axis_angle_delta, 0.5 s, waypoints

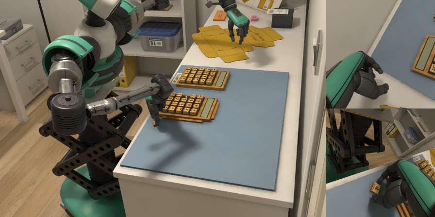R 335 -127 37, 1 0 -100, -60 80 0, 19, tips 14 23 124, 15 71 125, 6 43 74, -10 40 66, -21 39 59. L 556 384 144, -1 0 -100, -82 57 1, 15, tips 15 -26 124, 15 -68 126, 6 -43 74, -10 -41 65, -21 -39 60. Base. Camera 803 -1206 844, -31 78 -55, 95 31 -9

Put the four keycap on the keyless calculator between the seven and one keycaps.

right position: -0.1 0.0 -1.2; rotation: 0.05 -0.97 -0.23 0.1; gripper: 1.1; thumb: 0.0 0.7 0.0; index: 0.0 -0.5 0.0; middle: 0.0 0.0 -0.1; ring: 0.0 0.0 -0.1; little: 0.0 0.0 -0.1
left position: 0.0 0.0 0.0; gripper: 1.5; thumb: 0.0 0.0 0.0; index: 0.0 0.0 0.0; middle: 0.0 0.0 0.0; ring: 0.0 0.0 0.0; little: 0.0 0.0 0.0
base: 0.0 0.0 0.0
